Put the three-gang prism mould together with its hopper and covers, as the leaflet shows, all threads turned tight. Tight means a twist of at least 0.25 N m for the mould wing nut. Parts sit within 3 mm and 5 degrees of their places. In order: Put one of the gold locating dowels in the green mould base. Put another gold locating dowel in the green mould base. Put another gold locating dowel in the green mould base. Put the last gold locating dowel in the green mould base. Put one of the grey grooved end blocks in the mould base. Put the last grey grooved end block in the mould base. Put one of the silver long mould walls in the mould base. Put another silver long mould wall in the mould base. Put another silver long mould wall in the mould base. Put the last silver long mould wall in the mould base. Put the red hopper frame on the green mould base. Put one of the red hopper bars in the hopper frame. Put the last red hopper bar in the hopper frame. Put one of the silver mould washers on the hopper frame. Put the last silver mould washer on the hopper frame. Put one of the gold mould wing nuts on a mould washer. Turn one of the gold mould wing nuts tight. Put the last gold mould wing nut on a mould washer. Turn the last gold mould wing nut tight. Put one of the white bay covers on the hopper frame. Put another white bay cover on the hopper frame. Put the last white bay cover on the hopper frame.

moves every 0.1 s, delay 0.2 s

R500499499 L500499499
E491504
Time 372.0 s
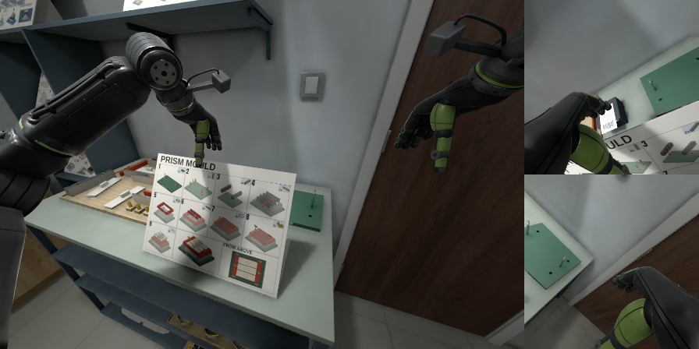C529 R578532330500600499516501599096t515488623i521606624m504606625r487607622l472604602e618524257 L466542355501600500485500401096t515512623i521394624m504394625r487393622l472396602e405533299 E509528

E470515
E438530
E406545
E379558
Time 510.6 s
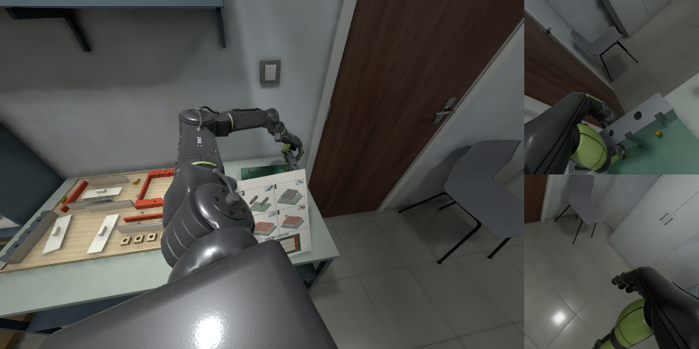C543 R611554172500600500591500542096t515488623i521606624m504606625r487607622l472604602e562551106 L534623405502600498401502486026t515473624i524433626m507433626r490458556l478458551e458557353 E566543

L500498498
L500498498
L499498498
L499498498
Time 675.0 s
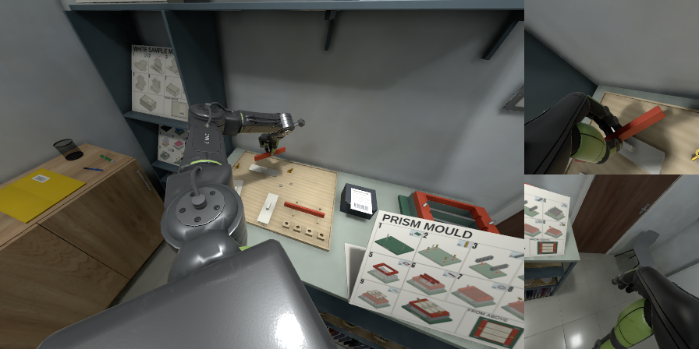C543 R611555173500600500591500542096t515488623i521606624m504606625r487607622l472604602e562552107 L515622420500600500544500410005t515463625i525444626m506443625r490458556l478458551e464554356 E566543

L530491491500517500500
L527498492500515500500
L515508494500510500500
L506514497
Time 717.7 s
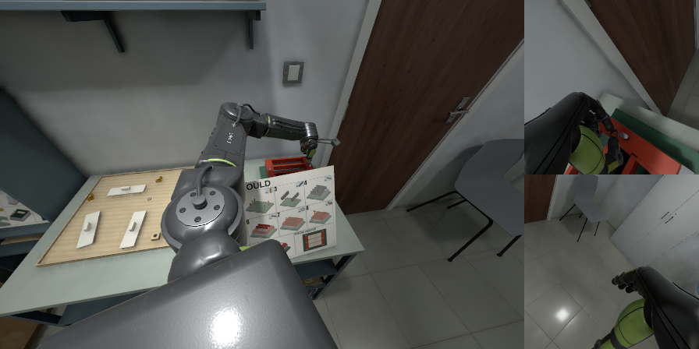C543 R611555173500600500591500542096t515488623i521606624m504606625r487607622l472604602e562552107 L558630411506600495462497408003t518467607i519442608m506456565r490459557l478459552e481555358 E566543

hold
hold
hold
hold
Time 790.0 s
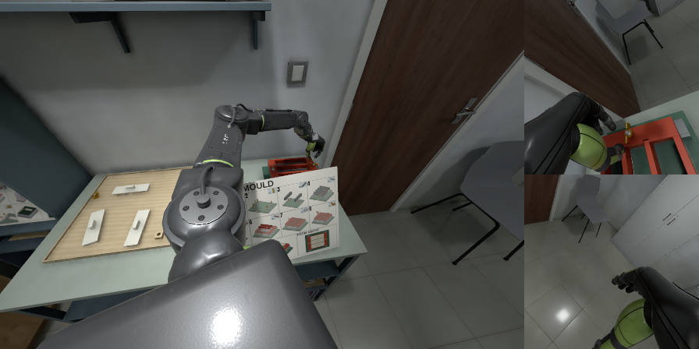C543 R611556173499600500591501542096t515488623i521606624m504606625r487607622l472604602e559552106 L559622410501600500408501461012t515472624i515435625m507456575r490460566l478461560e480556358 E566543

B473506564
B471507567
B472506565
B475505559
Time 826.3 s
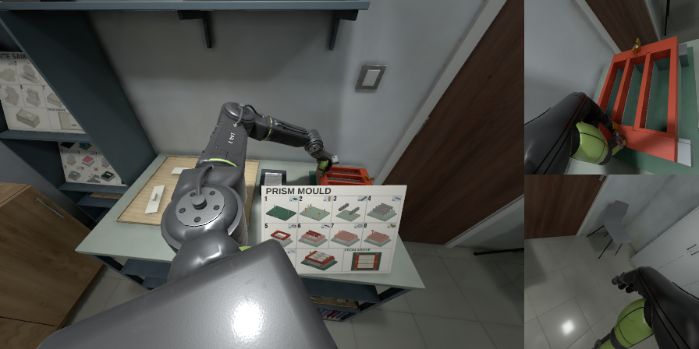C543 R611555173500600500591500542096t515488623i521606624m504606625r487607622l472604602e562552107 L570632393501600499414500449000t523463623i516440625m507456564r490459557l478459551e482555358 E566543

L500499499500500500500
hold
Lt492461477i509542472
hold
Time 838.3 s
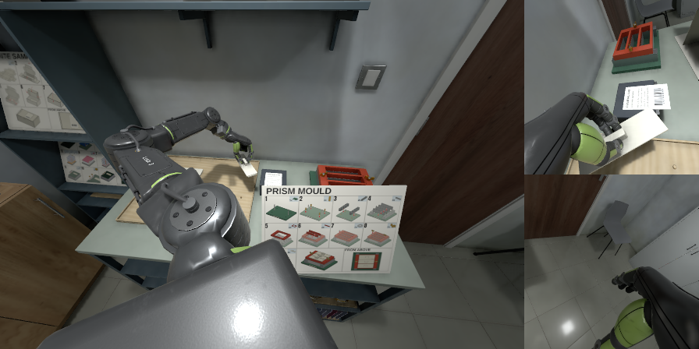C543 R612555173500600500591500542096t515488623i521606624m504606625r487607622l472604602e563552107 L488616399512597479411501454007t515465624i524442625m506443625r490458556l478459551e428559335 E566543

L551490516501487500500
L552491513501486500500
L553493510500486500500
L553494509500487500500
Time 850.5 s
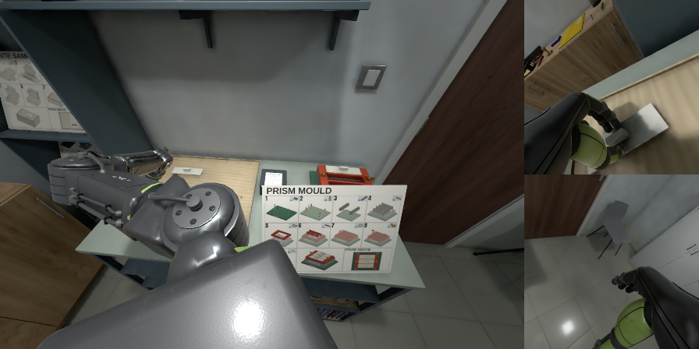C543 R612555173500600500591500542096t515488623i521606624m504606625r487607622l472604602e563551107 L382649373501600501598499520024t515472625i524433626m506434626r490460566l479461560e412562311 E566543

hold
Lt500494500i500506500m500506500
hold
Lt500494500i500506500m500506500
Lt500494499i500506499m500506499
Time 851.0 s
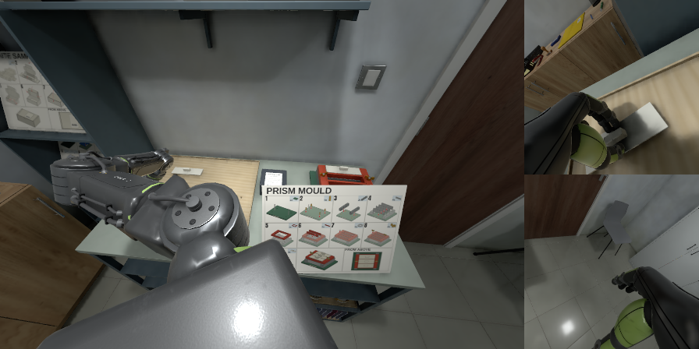C543 R612555173500600500591500542096t515488623i521606624m504606625r487607622l472604602e563551107 L382649373501600501598499520015t515468625i524438626m506438626r490460566l479461560e412562311 E566543

Lt500494500i500506500m500506500
Lt500499500i500502500m500501500
Lt501493498i499502499m500503498r500500499l500500499
Lt501487495i499504497m499505496r500500497l500500497
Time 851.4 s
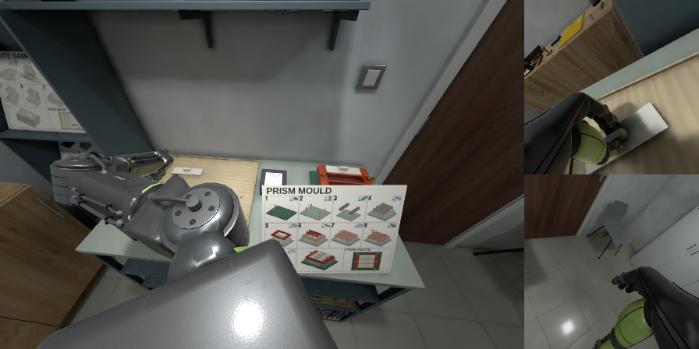C543 R612555173500600500591500542096t515488623i521606624m504606625r487607622l472604602e563551107 L382649373501600501598499520009t515466625i524442626m506442627r490460566l479461560e412562311 E566543

L501497500t502484494i499507497m499507496l501500497
L502487501r500500497
L506477502500501500500t501486495i498508498m500508497r500500497l501499498
L521474507500505500500r500500497l501500498
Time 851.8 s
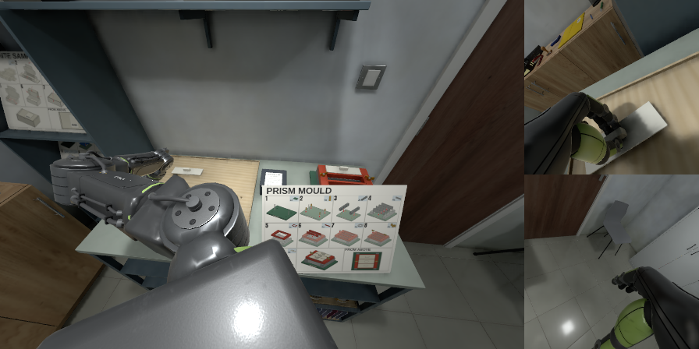C543 R612555173500600500591500542096t515488623i521606624m504606625r487607622l472604602e563551107 L383647373501600501598499520007t515464624i524441625m506442625r490460563l479461557e411561310 E566543

L536477512500509500500r500500497l500500498
L545485517500511500500r500500497l500500498
L549491519500511500500
L551494520500512500500r500499498l500499498e508499516
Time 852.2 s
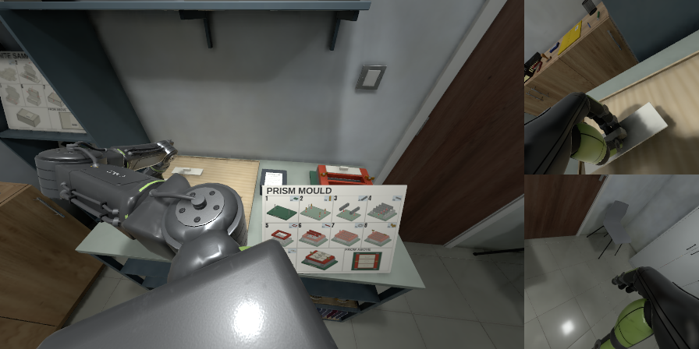C543 R612555173500600500591500542096t515488623i521606624m504606625r487607622l472604602e563551108 L393638377501600501599499510007t515464624i523442626m506442625r490460560l479460554e412555312 E566543

L550494519499513500500e509500517
L550494519500512500500e511500520
L551494519500512500500r499499498l500499499e513501521
L551493519500512500500e514502521
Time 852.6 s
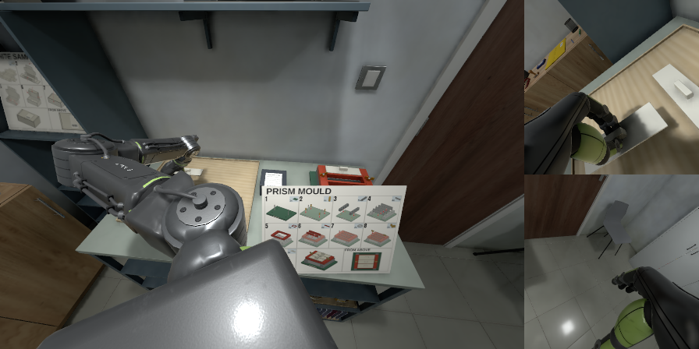C543 R612555173500600500591500542096t515488623i521606624m504606625r487607622l472604602e563552107 L418636386501600501599499490007t515464624i523442626m506442625r491460558l479459552e416555320 E566543

L550493519500512500500
L551494519500512500500m499507497r500498499
L551494518500513499500
L551494516500513500500
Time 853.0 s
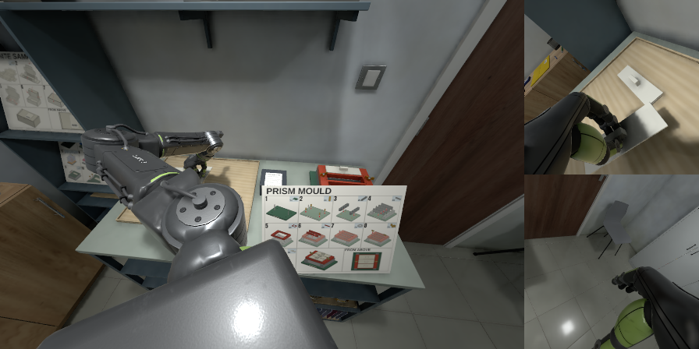C543 R612555173500600500591500542096t515488623i521606624m504606625r487607622l472604602e563552107 L437634394500600500596500474007t515464624i523442626m506442625r490459556l478458551e423555330 E566543

L551493515500512500500e523504522
L552493514500512500500
L552493513500513500500
L552494510500513500500
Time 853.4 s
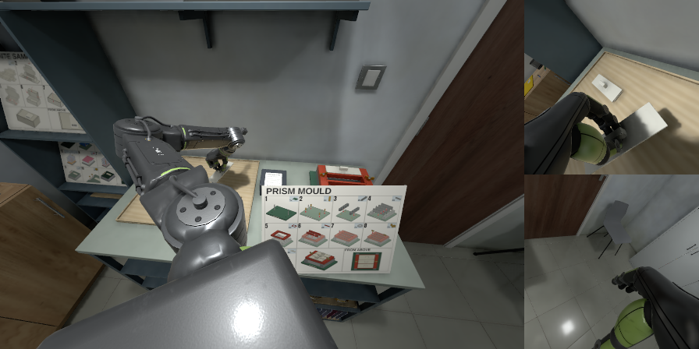C543 R612555173500600500591500542096t515488623i521606624m504606625r487607622l472604602e562552107 L462631402501600500589499454007t515464624i523442626m506442625r490457556l478458551e433556340 E566543

L552493509500513500500
L553493507500513500500
L553493506500513499500
L553493504500514499500
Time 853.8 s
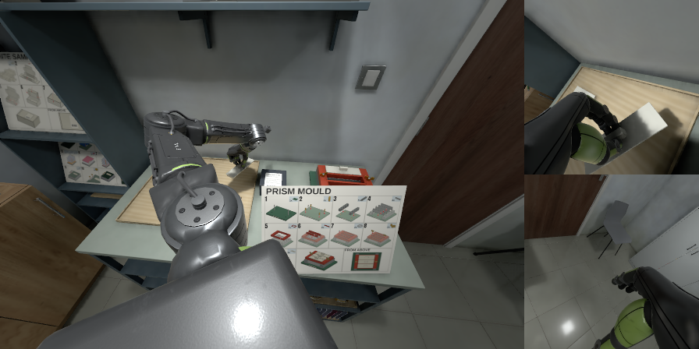C543 R612555173500600500591500542096t515488623i521606624m504606625r487607622l472604602e562552107 L485629406500600500577500437007t515464624i523442626m506442625r490457556l478458551e445555348 E566543

L553492502500514500500
L553492500500514500500
L552493499501513500500
L552493497501513500500
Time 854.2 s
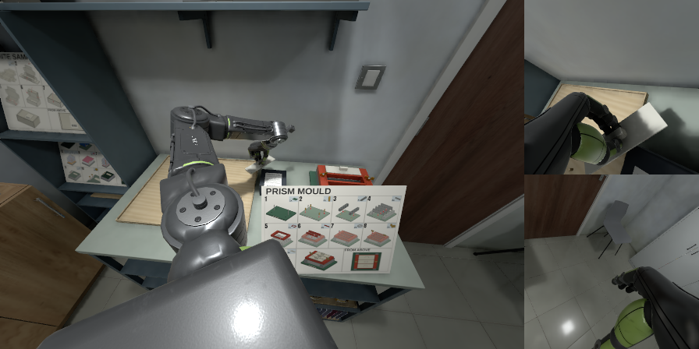C543 R611555173500600500591500542096t515488623i521606624m504606625r487607622l472604602e562552107 L505626408500600499564499423007t515464624i523442626m506442625r490457556l478458551e459555354 E566543

L553492495500514500500
Re500501500 L552492493500514500500t500486495m500507497e534495506
L552492491500514499500
L551492490500513499500
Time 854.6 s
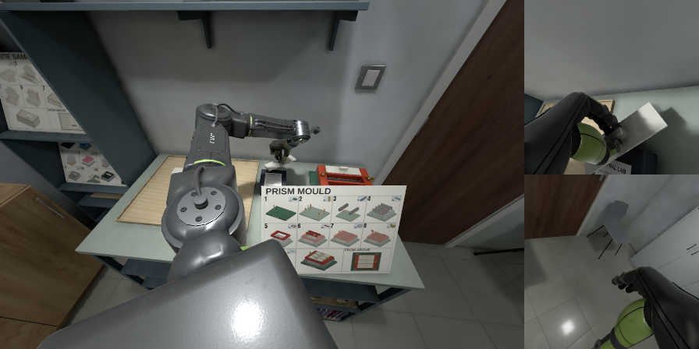C543 R611555173500600500591500542096t515488623i521606624m504606625r487607622l472604602e562552107 L529624406500600499547500412007t515464624i523442626m506442625r490457556l478458551e474554358 E566543

L551493488500513500500
L551492488500514500500
L550493488500514500500
L550493488501513499500e537497494
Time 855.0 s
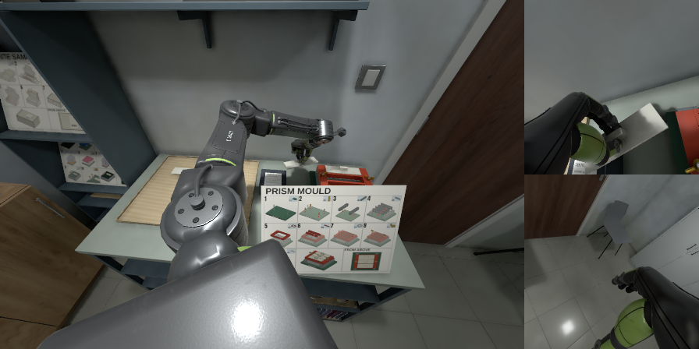C543 R611555173500600500591500542096t515488623i521606624m504606625r487607622l472604602e562552107 L555620402500600499525499403007t514464624i523442626m506442626r490457556l478458551e489553358 E566543

L551492488501513499500e539495493
L551491488500514499500
L550493488500514500500
L547499489500512500500
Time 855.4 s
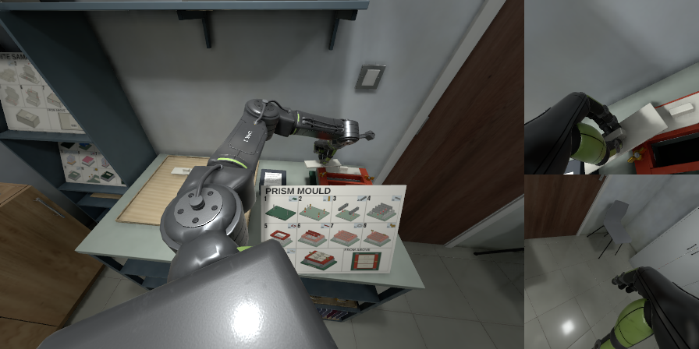C543 R611555173500600500591500542096t515488623i521606624m504606625r487607622l472604602e562552107 L575618397500600500507500400007t514464624i523442626m506442626r490457556l478458551e505552355 E566543

L541505490500511499500
L525512493501507499500
L509515497501503500500
L500510500
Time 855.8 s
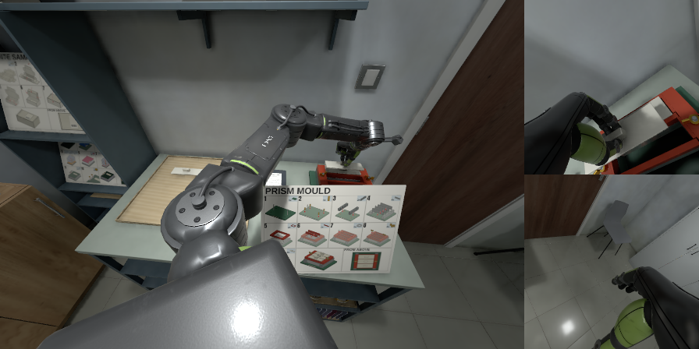C543 R611555173500600500591500542096t515488623i521606624m504606625r487607622l472604602e561552107 L595620393500600500489500401007t514464624i523442626m506442626r490457556l478458551e518555350 E566543

L498503500500500499500
hold
hold
hold
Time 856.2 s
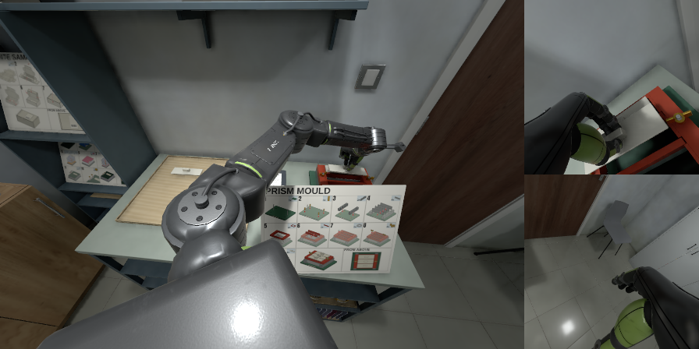C543 R611555173500600500591500542096t515488623i521606624m504606625r487607622l472604602e562552107 L595623393500600500488500401007t514464624i523442626m506442626r490457556l478458551e519556349 E566543

hold
L498498500
L497498500
hold
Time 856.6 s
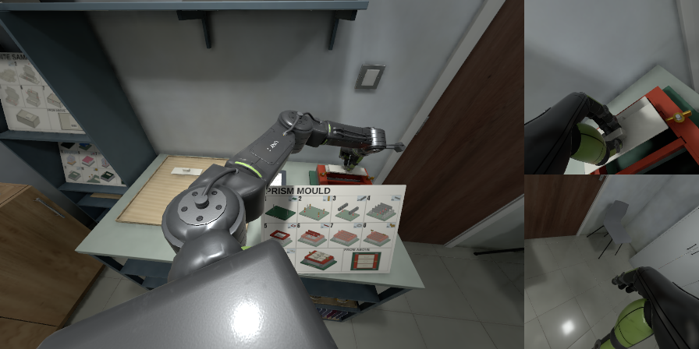C543 R611555173500600500591500542096t515488623i521606624m504606625r487607622l472604602e561552107 L595623393500600500488500401007t514464624i523442626m506442626r490457556l478458551e519556349 E566543

hold
hold
L498501497495500499500
L498505494490500498500
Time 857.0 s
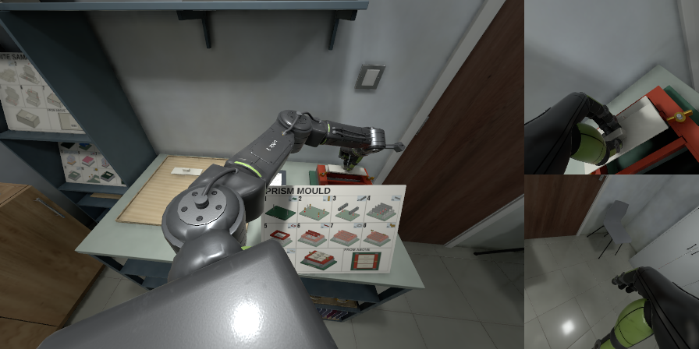C543 R611555173500600500591500542096t515488623i521606624m504606625r487607622l472604602e562552107 L595623393500600500488500401007t514464624i523442626m506442626r490457556l478458551e519556350 E566543

L497511495491500498500
L497516496495500499500
L498514498
L500507499499500500500
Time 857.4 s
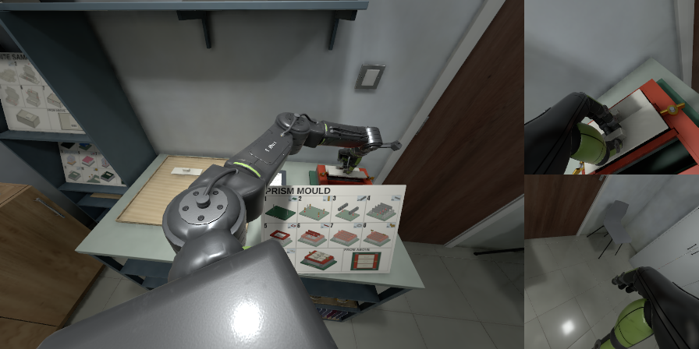C543 R611555173500600500591500542096t515488623i521606624m504606625r487607622l472604602e562552107 L594629390502599488488488401007t514464624i523442626m506442626r490457556l478458551e518559350 E566543

L499502501
L499500502
hold
L499499501501500499500
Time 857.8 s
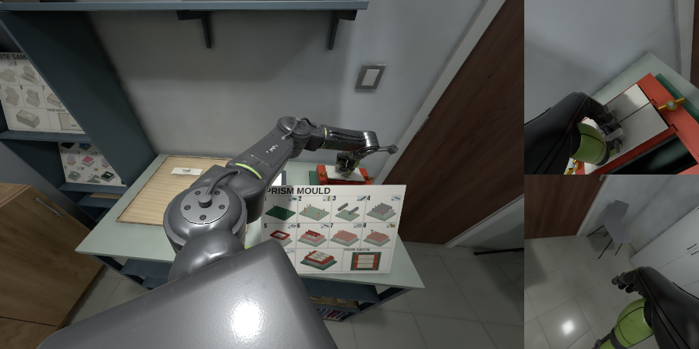C543 R611555173500600500591500542096t515488623i521606624m504606625r487607622l472604602e562552107 L594630391502599487488488401007t514464624i523442626m506442626r490457556l478458551e519560349 E566543

L499499500503500499500
L499500498505500499500e501497501
L499500497507500499500
L498501497507500499500
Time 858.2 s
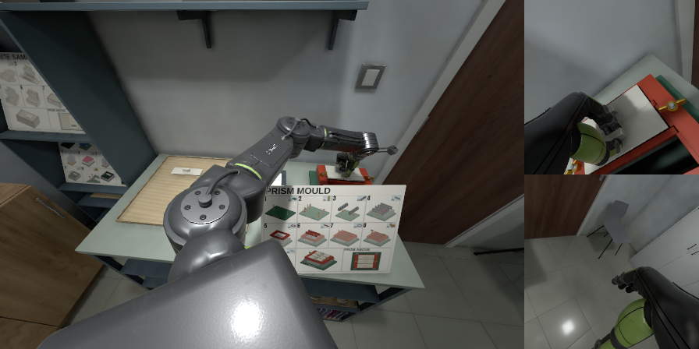C543 R611555173500600500591500542096t515488623i521606624m504606625r487607622l472604602e562552107 L595631391503600493488493401007t514464624i523442626m506442626r490457556l478458551e518560350 E566543

L498502498
L498502498t502486496i499508497
hold
L499500500
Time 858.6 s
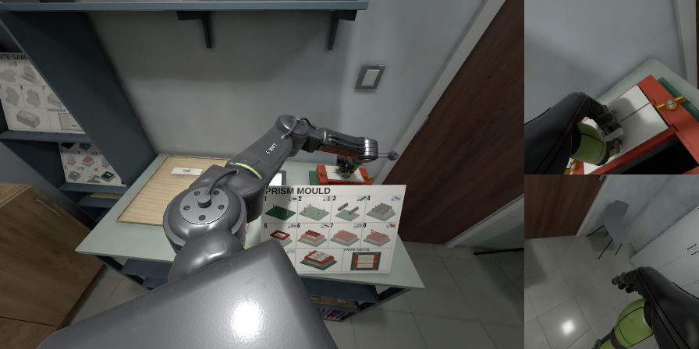C543 R611555173500600500591500542096t515488623i521606624m504606625r487607622l472604602e562552107 L594632390504600498488498401007t514464624i523442625m506442626r490457556l478458551e517560350 E566543

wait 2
Lt501489496i499505498m500505498
Lt500496499i500502499m500502499
Lt500501500i500499500m500499500
Lt500503500i500497500m500497500
Lt500505500i500495500m500495500
Lt500508500i500492500m500492500r500502504l500501501
